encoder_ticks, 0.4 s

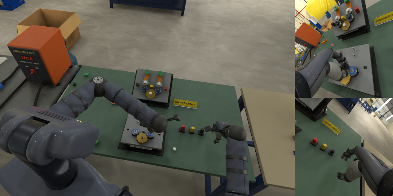R joints 49 50 -36 90 62 -71 3, 620 -324 132, 0 0 -100, 94 34 0, 48, tips 15 15 124, 24 78 126, 6 78 125, -10 40 65, -21 39 59. L joints 90 1 -98 94 68 -113 143, 477 -21 127, 0 1 -100, -60 -80 0, 17, tips 15 -30 124, 24 -63 126, 7 -62 125, -10 -43 56, -22 -42 51. Torso joints 718. Base. Camera 12 -259 938, 58 33 -74, 53 -85 4
2607,2622,1641,3070,2754,1236,2081,48,15,15,124,24,78,126,6,78,125,-10,40,65,-21,39,59,3072,2061,933,3121,2825,763,3677,17,15,-30,124,24,-63,126,7,-62,125,-10,-43,56,-22,-42,51,718,0,0,2048

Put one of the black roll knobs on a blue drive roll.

2602,2622,1640,3068,2753,1242,2079,48,15,15,124,23,79,125,6,78,125,-10,40,65,-21,39,59,3080,2041,907,3104,2837,791,3692,3,16,-40,122,23,-56,124,7,-58,124,-10,-44,55,-22,-42,51,722,0,0,2048
